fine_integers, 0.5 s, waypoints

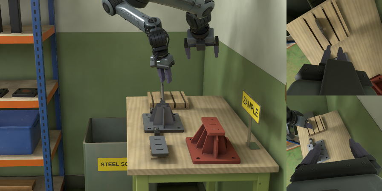R 467 -79 312, 22 64 -74, 97 -23 10, 94. L 354 167 148, 22 27 -94, 78 -63 0, 25. Base. Camera 171 -1547 594, 4 96 -29, 100 -5 0
46663,-7890,31221,-20234,-16656,-8753,9400,35365,16745,14841,-26665,-12743,-4714,2508,0,0,0

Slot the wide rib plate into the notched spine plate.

46677,-7911,31219,-20242,-16657,-8757,9400,34810,28270,14454,-21042,-19771,-3627,2508,4,0,0
